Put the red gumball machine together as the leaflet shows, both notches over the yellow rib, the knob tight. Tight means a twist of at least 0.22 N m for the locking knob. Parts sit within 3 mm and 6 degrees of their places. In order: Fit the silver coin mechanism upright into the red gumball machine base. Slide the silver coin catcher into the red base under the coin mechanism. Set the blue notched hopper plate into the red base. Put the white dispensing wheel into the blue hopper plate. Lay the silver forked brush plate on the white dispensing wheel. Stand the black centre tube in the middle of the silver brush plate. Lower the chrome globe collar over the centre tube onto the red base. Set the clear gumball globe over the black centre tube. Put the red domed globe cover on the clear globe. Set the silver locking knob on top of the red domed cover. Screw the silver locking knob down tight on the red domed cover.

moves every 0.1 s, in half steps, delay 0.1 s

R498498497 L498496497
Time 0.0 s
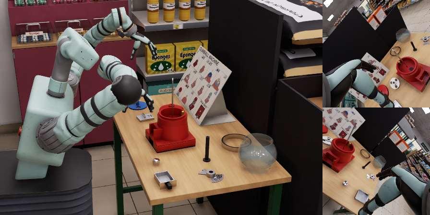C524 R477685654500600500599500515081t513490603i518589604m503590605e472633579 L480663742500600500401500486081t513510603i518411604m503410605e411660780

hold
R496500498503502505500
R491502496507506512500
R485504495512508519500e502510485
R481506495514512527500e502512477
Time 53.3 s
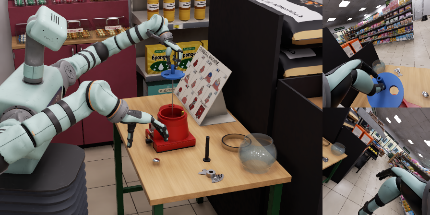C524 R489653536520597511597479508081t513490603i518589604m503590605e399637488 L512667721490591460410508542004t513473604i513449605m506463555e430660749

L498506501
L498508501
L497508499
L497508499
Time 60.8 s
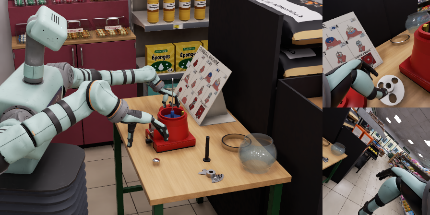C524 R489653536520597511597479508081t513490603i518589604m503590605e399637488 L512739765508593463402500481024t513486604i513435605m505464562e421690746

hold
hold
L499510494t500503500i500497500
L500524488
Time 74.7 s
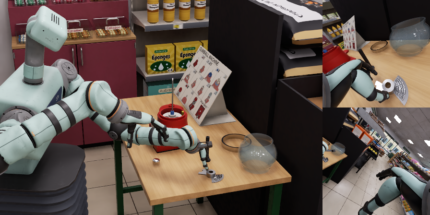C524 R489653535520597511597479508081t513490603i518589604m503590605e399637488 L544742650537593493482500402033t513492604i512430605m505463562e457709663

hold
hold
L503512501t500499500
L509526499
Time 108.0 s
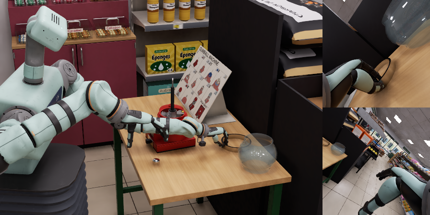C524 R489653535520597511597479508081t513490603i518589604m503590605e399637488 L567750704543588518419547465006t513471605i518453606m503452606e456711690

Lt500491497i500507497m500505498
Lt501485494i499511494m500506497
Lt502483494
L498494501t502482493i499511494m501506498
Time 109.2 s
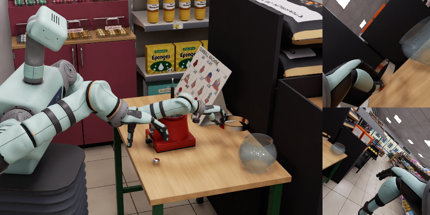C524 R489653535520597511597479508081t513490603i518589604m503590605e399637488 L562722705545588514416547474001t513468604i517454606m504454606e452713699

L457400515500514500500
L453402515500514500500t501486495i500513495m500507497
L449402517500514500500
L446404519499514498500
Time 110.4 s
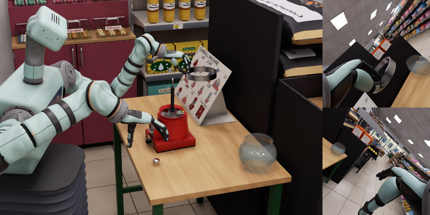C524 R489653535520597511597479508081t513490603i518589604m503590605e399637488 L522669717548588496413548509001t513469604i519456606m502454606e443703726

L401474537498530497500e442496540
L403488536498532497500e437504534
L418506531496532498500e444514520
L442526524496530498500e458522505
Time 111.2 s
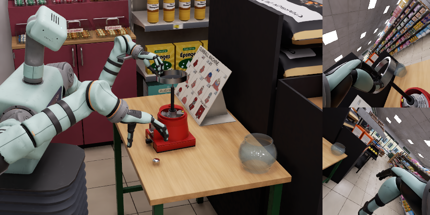C524 R489653536520597511597479508081t513490603i518589604m503590605e399637488 L496678727547585477423552537001t513469604i519456606m502455606e422711732

L497582499e484550444
L497580499e486546443
L498582501e486542443
L498580501e488536446
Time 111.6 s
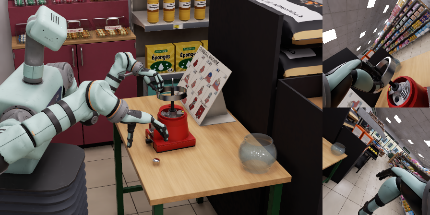C524 R489653536520597511597479508081t513490603i518589604m503590605e399637488 L496698727547585477423552537001t513469604i519456606m505455605e419722719

L497566499e492526453
L497548499
L497524499
L497506499
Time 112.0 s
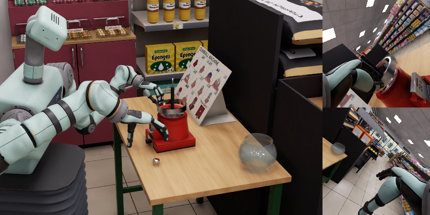C524 R489653535520597511597479508081t513490603i518589604m503590605e399637488 L496711727547585477423552537001t513469604i519456606m505455605e416728709

hold
Lt504484494
L498496501502500499500
L501496502504500502500
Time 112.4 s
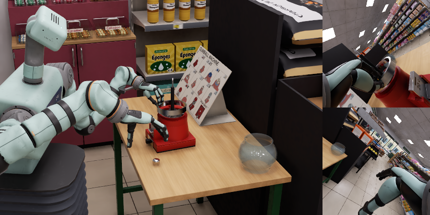C524 R489653535520597511597479508081t513490603i518589604m503590605e399637488 L496712727547586478423552537001t514469604i519456606m505455605e416729709

L502496503506500506500
L502496503509500506500
L503496501508500505500
L500496500504500502500
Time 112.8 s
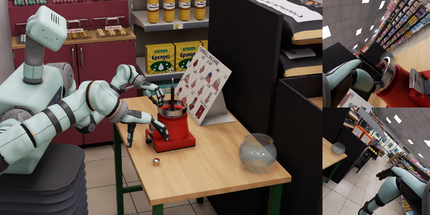C524 R489653535520597511597479508081t513490603i518589604m503590605e399637488 L497712727543589482421546539001t514469604i519455606m505455605e416728711

L498496501
hold
hold
L497498499500500500500
L498502497
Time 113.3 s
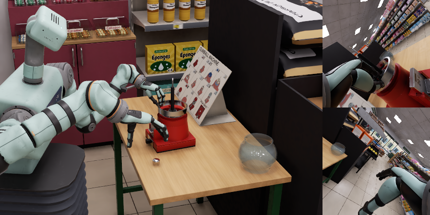C524 R489653535520597511597479508081t513490603i518589604m503590605e399637488 L497712728542589483420545540001t514469604i519455606m505455605e417727711

L497506495502500499500
L497508495
L498508497502500499500
L497506499
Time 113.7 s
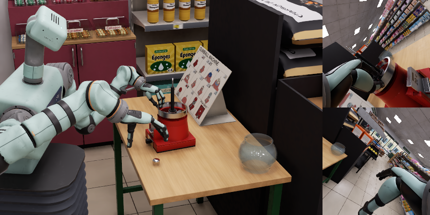C524 R489653535520597511597479508081t513490603i518589604m503590605e399637488 L497714727542589484420545540001t514469604i519455606m505455605e416728710

L498506501
L498506501
L498506501e506502491
Le506502494
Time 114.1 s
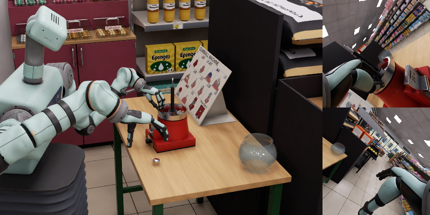C524 R489653535520597511597479508081t513490603i518589604m503590605e399637488 L497716727542589485420544541001t514469604i519456606m505455605e416729708

L497498499500500500500
hold
hold
Lt502489496i498508497m500504498
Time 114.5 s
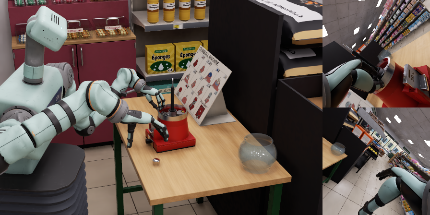C524 R489653535520597511597479508081t513490603i518589604m503590605e399637488 L497717727542590485420544541001t514469604i519455606m505455605e416729708

L498494501t500497499i499502499m500501499
L498492501t500501500i500499500m500499500
L497490499t500501500i501499500m500499500
L497472499t500502500i501498500m500498500
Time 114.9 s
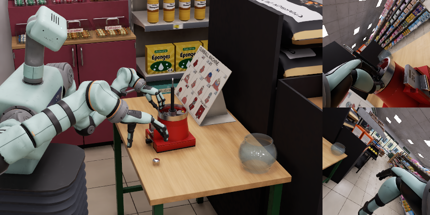C524 R489653535520597511597479508081t513490603i518589604m503590605e399637488 L497716727542590485420544541005t514471605i519454606m505454606e416729708

L497448495500498500500t500502500i500498500m500498500e509486525
L490430476497492499500t500506500i500491500m500493500e506488522
L485422453496488500500t499507500i499490500m499491500e504490514
L497430434496488500500t499505500e516492507
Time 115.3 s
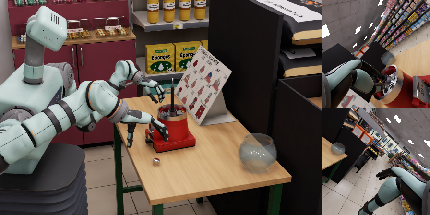C524 R489653536520597511597479508081t513490603i518589604m503590605e399637488 L496705723542589486418545537013t514475605i520449606m505449605e417727712

L517440424496488500500i499497500e534492498
L544456423498490501500e556490484
L568470428501492502500e573486469
L581482434501494502500e579484456
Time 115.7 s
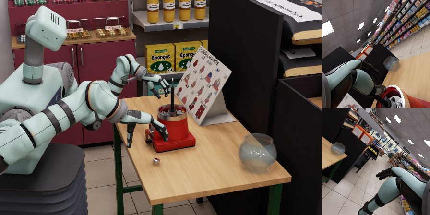C524 R489653535520597511597479508081t513490603i518589604m503590605e399638488 L503693707542590488415544529022t513478605i519443606m504444605e424725712

L587488439501494502500i499500500e577482450
L589492443501494502500e571480447
L592498443503496501500e564478447
L593504445503496501500
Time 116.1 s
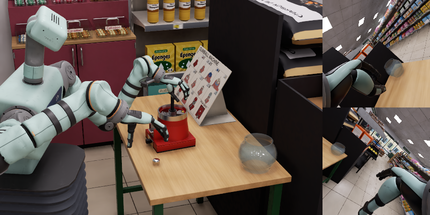C524 R489653535520597511597479508081t513490603i518589604m503590605e399637488 L522692693540591491413541525022t513478605i518443606m504443605e441720702

L593510450502494499500
L593518452501494497500
L592526455499494498500
L591534458498494497500
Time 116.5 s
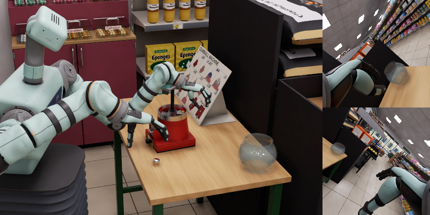C524 R489653535520597511597479508081t513490603i518589604m503590605e399637488 L543695682540591493411541522022t513478605i518443606m504443605e452715693

L591540461500494496500
L591544465499494494500
L588548467497494495500
L586552468497492495500
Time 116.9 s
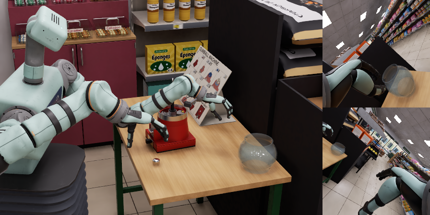C524 R489653535520597511597479508081t513490603i518589604m503590605e399637488 L564704673542591493411542517022t513478605i518443606m504443605e459708687

L581554471499492494500
L559550478500492496500
L536540485498494497500
L516522495498496497500
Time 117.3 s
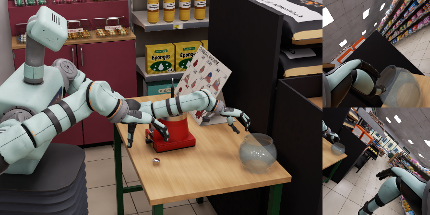C524 R489653535520597511597479508081t513490603i518589604m503590605e399637488 L580715667544590495411545512022t513478605i518443606m504443605e467698682

hold
L497500502500500500500
hold
L497502502t500501500i500499500m500499500
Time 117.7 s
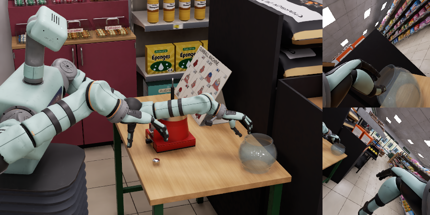C524 R489653535520597511597479508081t513490603i518589604m503590605e399637488 L581717667545589495412545510022t513478605i518443606m504443605e468696681

L497512502
L496522500
L496528500
L497528502
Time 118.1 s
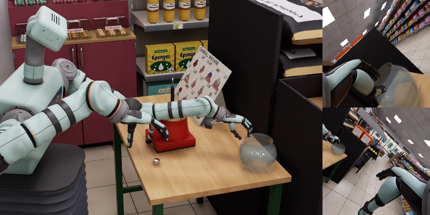C524 R489653535520597511597479508081t513490603i518589604m503590605e399637488 L581721667545589495411545511024t513479605i518443606m504443606e468697681

L497524502
L497518502
L497508502
L497500502
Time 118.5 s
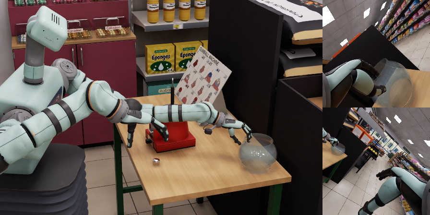C524 R489653535520597511597479508081t513490603i518589604m503590605e399637488 L581726667545589495411545511024t513479605i518443606m504443606e468697681

hold
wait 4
L495496503
hold
hold
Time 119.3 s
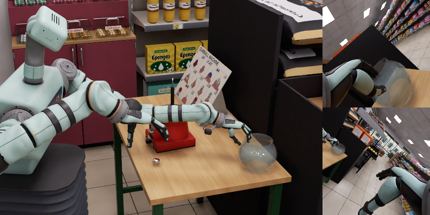C524 R489653535520597511597479508081t513490603i518589604m503590605e399637488 L581726667545589495411545511024t513479605i518443606m504443606e468697681

hold
Lt500494500i500507500m500506500
hold
Li500508500m500506500
Lt500495500i500508500m500506500
Lt500495500i500508500m500506500
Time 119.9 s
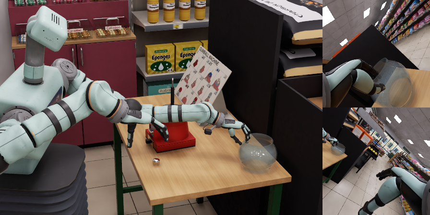C524 R489653535520597511597479508081t513490603i518589604m503590605e399637488 L581726667545589495411545511013t513474605i518449606m504448606e468697681

Lt500495500i500503499m500506500
Lt500495500m500506500
Lt500493499m500501499
Lt500493499
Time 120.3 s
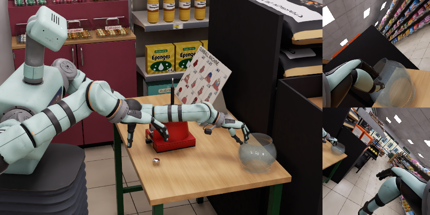C524 R489653535520597511597479508081t513490603i518589604m503590605e399637488 L581726667545589495411545510006t513471605i518452606m504453607e468697681

Lt500494498i500506498m500505498
Lt501488495i499511496m500508497
Lt502482492i499515494m500511495
L497486502t502481492i499515494
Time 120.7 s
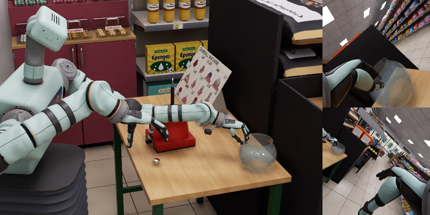C524 R489653535520597511597479508081t513490603i518589604m503590605e399637488 L581726667545589495411545511004t513469605i518452606m504453607e468697681

L497466502
L491440505500502500500
L480414513500504500500
L464402522499506498500
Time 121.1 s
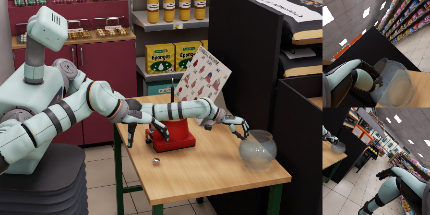C524 R489653535520597511597479508081t513490603i518589604m503590605e399637488 L580720668544590495411544511000t513465604i520455605m503454606e468698681

L449400531499508498500
L441408541500510500500
L435416547500510500500
L432420546500508500500e490508525
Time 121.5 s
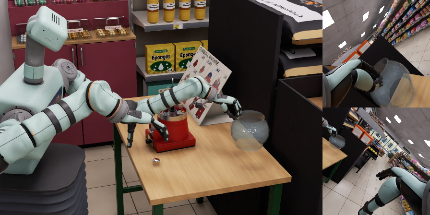C524 R489653535520597511597479508081t513490603i518589604m503590605e398637488 L571700674544590492412544516000t513465604i520455605m503454606e465701687

L431420547498508501500e493502523
L431418547498508501500
L433418548501508502500
L436416549503506501500
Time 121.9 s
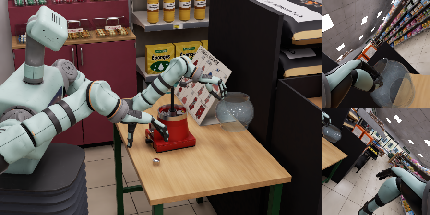C524 R489653535520597511597479508081t513490603i518589604m503590605e399637488 L556684684543590489413544521000t513465604i520455605m503454606e463702693

L438412548503506501500
L439412547503506501500
L438414548503506501500
L431420552503506501500e508456540
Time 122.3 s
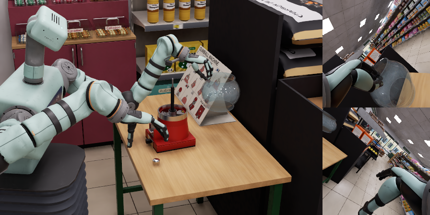C524 R489653535520597511597479508081t513490603i518589604m503590605e399637488 L543666694542590490413543526000t513465604i520455605m503454606e465696701

L425426553503508501500
L420436556501508502500
L415446560498506501500
L411454562496508500500
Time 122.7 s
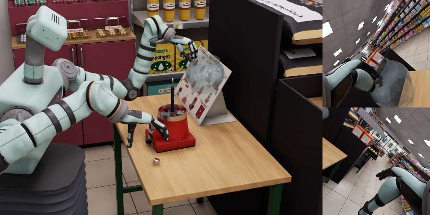C524 R489653535520597511597479508081t513490603i518589604m503590605e399637488 L527651706540591490415542531000t513465604i520455605m503454606e464688712

L408460561496508500500e449474581
L410466560497508502500e444478572
L414474558497510502500e439482568
L428490547497510502500e446494550
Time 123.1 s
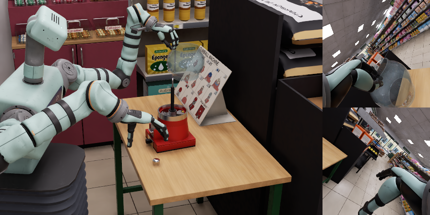C524 R489653536520597511597479508081t513490603i518589604m503590605e399637488 L511644717540591486416542534000t513465604i520455605m503454606e452682730

L454516528498508501500
L478544514e471544502
L493570504498502501500e472566489
L497582499e480576472
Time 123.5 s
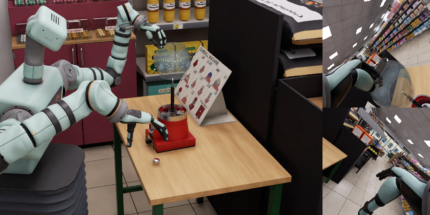C524 R489653536520597511597479508081t513490603i518589604m503590605e399637488 L498648726538591483418542539000t513465604i520455605m503454606e443686737

L496584500e488578458
L496584500e490576452
L497586499e491572447
L497578499e493562446
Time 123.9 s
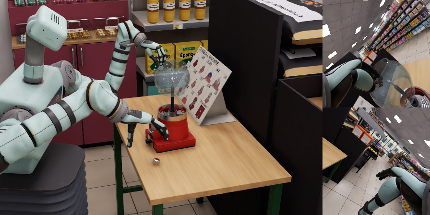C524 R489653536520597511597479508081t513490603i518589604m503590605e399637488 L498667726538591482418542538000t513465604i520455605m503454606e439703729

L496562498e490546457
L496538498e487528475
L497514499e492510491
hold
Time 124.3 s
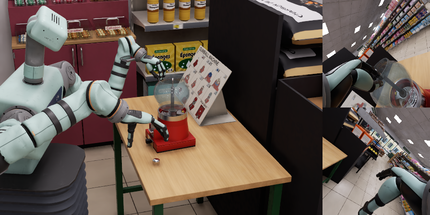C524 R489653536520597511597479508081t513490603i518589604m503590605e399637488 L498682726538591482418542539000t513465604i520455605m503454606e436714720

hold
hold
hold
hold
L499494498
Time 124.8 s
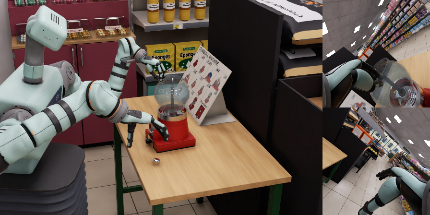C524 R489653536520597511597479508081t513490603i518589604m503590605e399637488 L498683726537591482417541539000t513465604i520455605m503454606e436714720

Lt503485494i497513494
L497494499
hold
hold
L497496499
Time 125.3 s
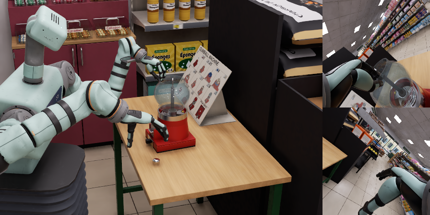C524 R489653536520597511597479508081t513490603i518589604m503590605e399637488 L498683726537591482417541539000t513465604i518455605m503454606e436714720

L497500499
L500504500498500497500
L501506502
L500506500
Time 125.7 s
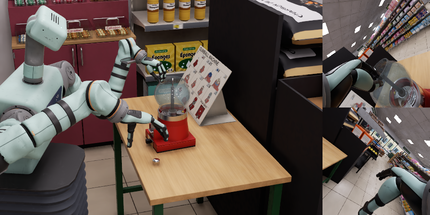C524 R489653536520597511597479508081t513490603i518589604m503590605e399637488 L498684726538591482418542538000t513465604i518455605m503454606e436714719

L498506501
L498506501
L498506501
L497506499
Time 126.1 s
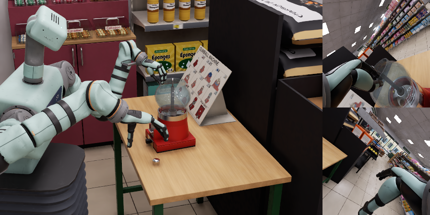C524 R489653536520597511597479508081t513490603i518589604m503590605e399637488 L499686726538591482418542538000t513465604i518455605m503455606e436716717

L497506499
L497506499
L497506499
L497506499e508506486
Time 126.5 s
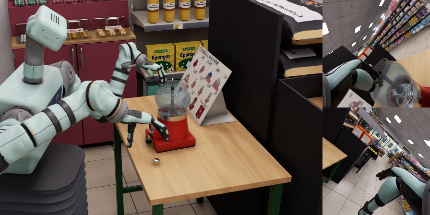C524 R489653536520597511597479508081t513490603i518589604m503590605e399637488 L499689726538591482418542538000t513465604i518455605m503455606e435717715

L497504499
hold
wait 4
L497498502
hold
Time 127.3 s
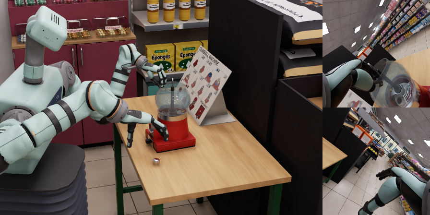C524 R489653535520597511597479508081t513490603i518589604m503590605e399637488 L499690726538591482418542538000t513465604i518455605m503454606e436718713

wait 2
Lt502488496i498511496m501507497
L498500501t502491497i499509497m501506498
Lt502493498i499508497m501505498
Lt501495498i500507497
Lt501496498m500504497
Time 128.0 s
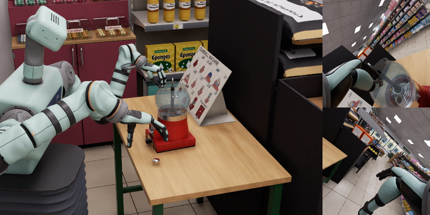C524 R489653535520597511597479508081t513490603i518589604m503590605e399637488 L498690726538591482418542538000t513465604i518454606m504454607e436718713

Lt501497499i499506498
Lt501498499i499504498m500503498
Lt500499500i500502500m500501500
L498498501t500501500i501500500m500500501
Li500499500m500499500
L498492501t500502500i500499499m501498499
L498474501t500503500i500498499m501497499
L497458502501498502500t500506500i500494499m500493499
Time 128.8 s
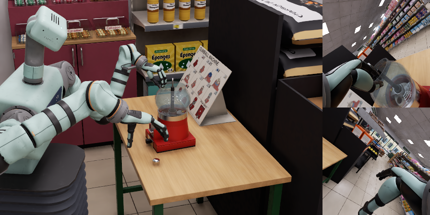C524 R489653535520597511597479508081t513490603i518589604m503590605e399637488 L499690726538591482418542538002t513467604i518452606m504452607e436718714

L498456515502482503500t500511501i500490500m500490500e510476524
L498464534503462505500i500492500e515482512
L501480558504452507500m499496499e514488503
L502498579502448508500m499499499e517492494
